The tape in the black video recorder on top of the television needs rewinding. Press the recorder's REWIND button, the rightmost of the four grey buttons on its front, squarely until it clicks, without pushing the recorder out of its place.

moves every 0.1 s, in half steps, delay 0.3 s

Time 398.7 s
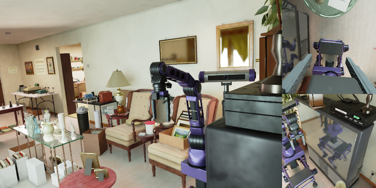C509 R523578521501600501432500573080e576549582

hold
R500494500
R500480500e500482500
R500464500e500464500
R500454500e500456500
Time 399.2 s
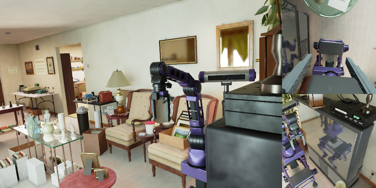C509 R523578521501600501432500573080e576549581

R500454500e500460497
R500458500e498460499
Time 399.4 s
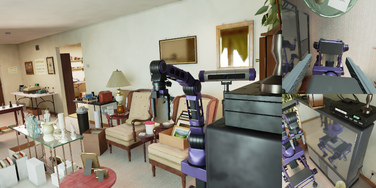C509 R523574521501600501432500573080e576545581

R500470500e502458504
Re503474505
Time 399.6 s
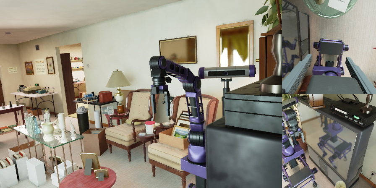C509 R523569521501600501432500573080e576541581

hold
hold
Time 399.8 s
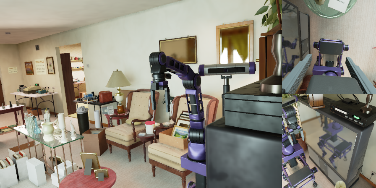C509 R523565521501600501432500573080e576537581

hold
hold
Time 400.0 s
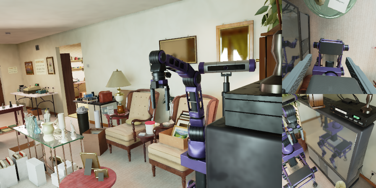C509 R523565521501600501432500573080e577536582

R503496487495500496460
R505492471487502490460
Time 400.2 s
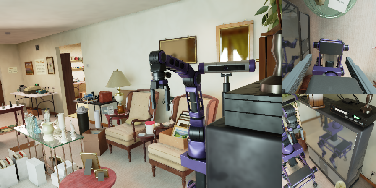C509 R523565521501600501432500573080e576536582

R509490453481502485460
R512488443475504483460
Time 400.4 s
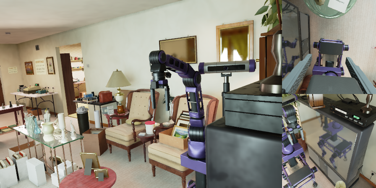C509 R523565520502600499432502573075e576536581

R513484434472504481460
R514482427469504478469
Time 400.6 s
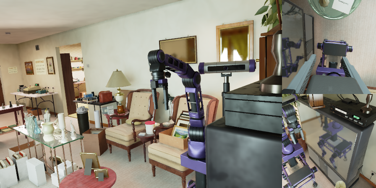C509 R524564516507599493433510574046e575536579

R514482424469504478500
R515482426469504478500
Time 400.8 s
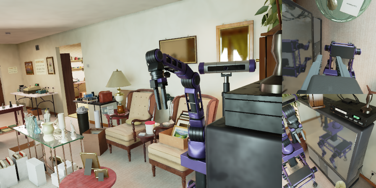C509 R526561507516597480436526573010e573537577

R516480424469504478500
R515478423469504478500
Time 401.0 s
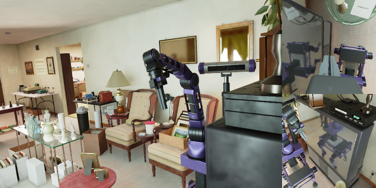C509 R527560500521593471439536571000e571538575

R516478421469504478500
R516478418467504477500
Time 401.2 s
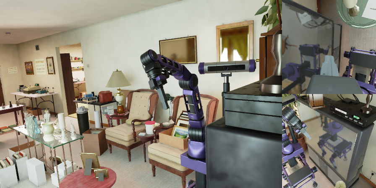C509 R529558492528588461444548567000e569539573

R517476417467504477500
R517476417469504478500
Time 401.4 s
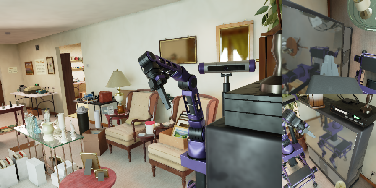C509 R531555482535578448450563560000e567540571

R518476415469504478500
R519474411469504478500
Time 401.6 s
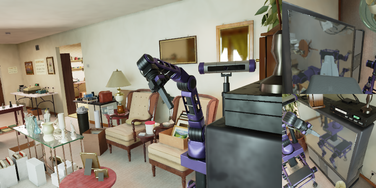C509 R533552473541568439457573553000e565540570

R520474409469504478500
R522474408469504478500
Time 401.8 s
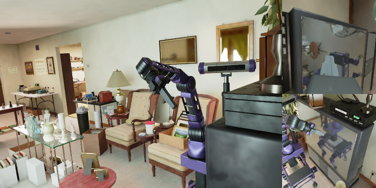C509 R534551466544560433462580547000e564541568

R524474405469504478500
R525474403469504478500
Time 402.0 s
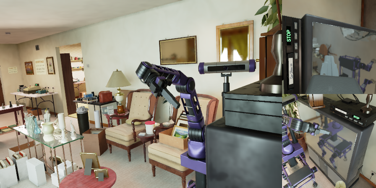C509 R536548456547549427470587538000e563543565

R529472401469504478500
R532474398469504478500
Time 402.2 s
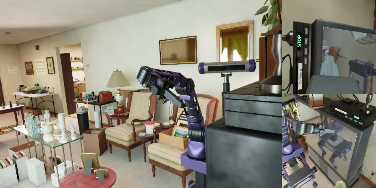C509 R539545446550536421478593528000e561545562

R537476397470506479500
R538480403472506481500
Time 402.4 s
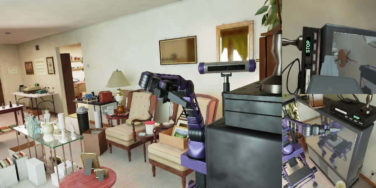C509 R542542435551523417486597518000e560547557

R538482416475504483500
R533490429480502487500e504532452
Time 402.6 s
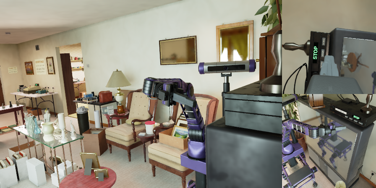C509 R545540424551510414494600507000e559551552

R530492449486502492500
R523496467492502494500
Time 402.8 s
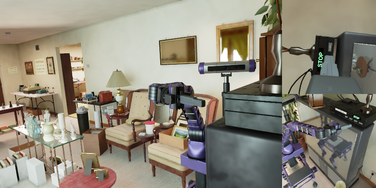C509 R550538412550496413501600497000e558554546

R510496485495502496500
hold
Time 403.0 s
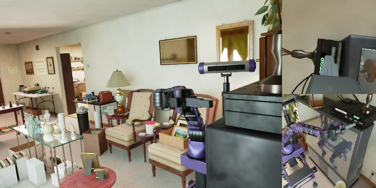C509 R553537408549492413503600493000e559557542

hold
hold
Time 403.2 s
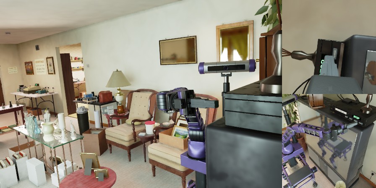C509 R554537406548490413505600491000e559558541

hold
R502502484
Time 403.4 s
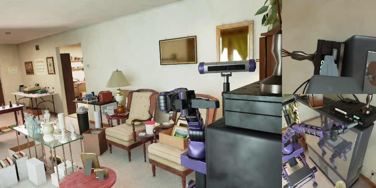C509 R554537406548490413505599491000e559558541

R508502468
R511506463
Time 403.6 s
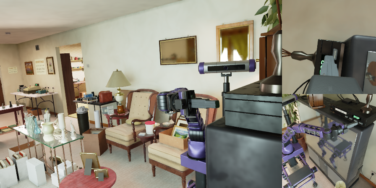C509 R554537406548490413505599491000e559558541

R515502471498500499500
R512500481
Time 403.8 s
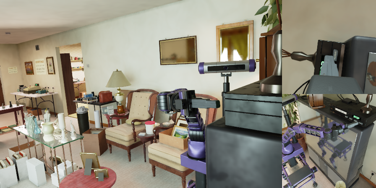C509 R555537403548490413505600491000e559561537

R510500487
R509502492
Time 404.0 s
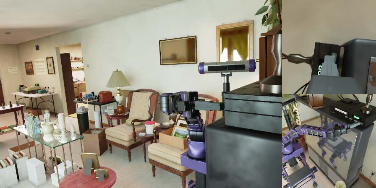C509 R556537400548490413505599491000e559565534

R509506492
R507508491
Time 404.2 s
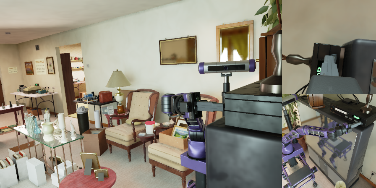C509 R557537398548489413505599491000e559566533

R507508491
R506510492
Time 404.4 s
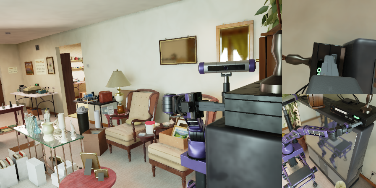C509 R558537398548489413505599490000e559566532

hold
hold
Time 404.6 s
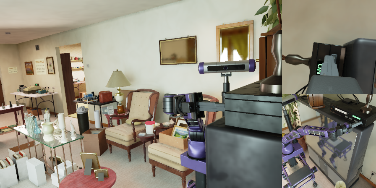C509 R558537397548489413506599490000e560567532

R499504502
R489500511
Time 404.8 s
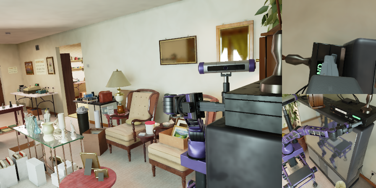C509 R558537397548488413506599490000e560567532

R472498532
R460498555
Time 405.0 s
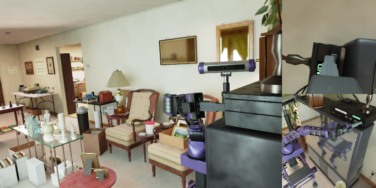C509 R558537398548488413506599490000e559566532

R450496570
R448498573
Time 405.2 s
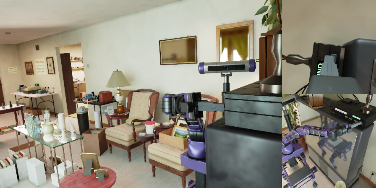C509 R554537402548489413505599491000e559564535

R449500572
R453498567500498500540
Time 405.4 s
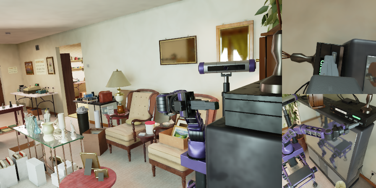C509 R550537408548489413505599490000e557558542

R462498554500498500540
R469500539503500500540
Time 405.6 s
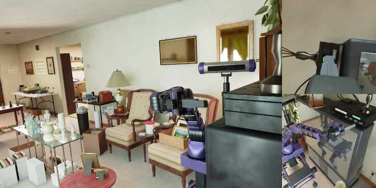C509 R545537416548489413506599490000e556554548

R481500528502500501540
R486500517500500500540
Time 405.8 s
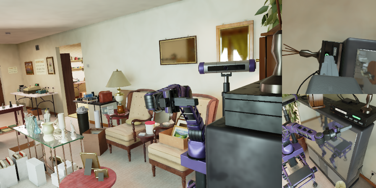C509 R539537423548489413506599490000e555552552

R491502508500500500540
R500500503500500500540
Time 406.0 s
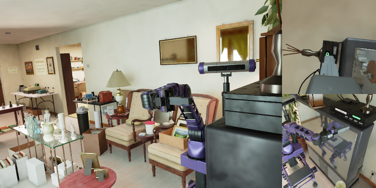C509 R538537425548489413505599491008e555551554

R500500500500500500540
R500500500500500500529
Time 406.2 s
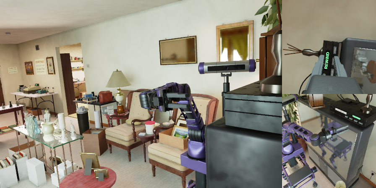C509 R537537426548489413506599491037e555550555

hold
hold
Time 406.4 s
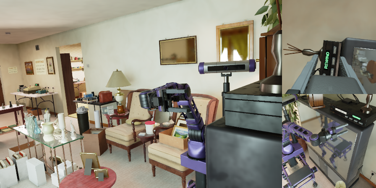C509 R537537426548489413506599491073e555550555

hold
hold
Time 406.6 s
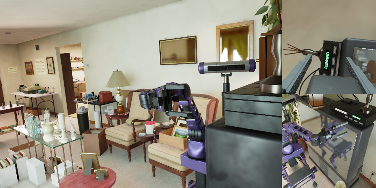C509 R537537426548489413506599491080e555550555

hold
hold
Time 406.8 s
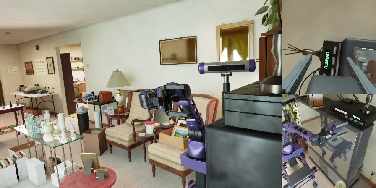C509 R537537426548489413506599491080e555550555

hold
hold
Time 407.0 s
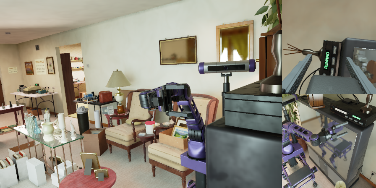C509 R537537426548489413506599491080e555550555

hold
hold
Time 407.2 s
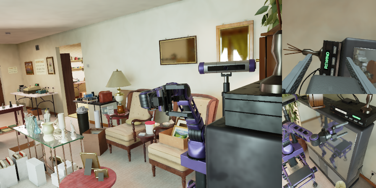C509 R537537426548489413506599491080e555550555

hold
hold
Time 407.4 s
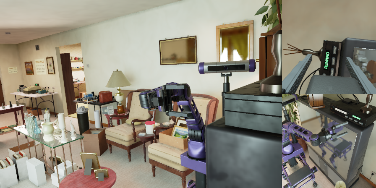C509 R537537426548489413506599491080e555550555

hold
hold
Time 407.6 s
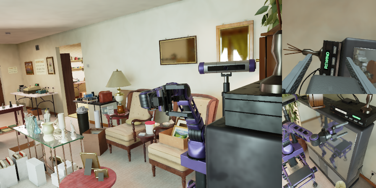C509 R537537426548489413506599491080e555550555

hold
hold
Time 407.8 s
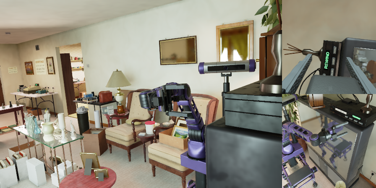C509 R537537426548489413506599491080e555550555

hold
hold
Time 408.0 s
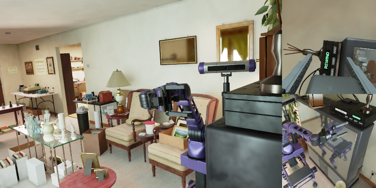C509 R537537426548489413506599491080e555550555

done
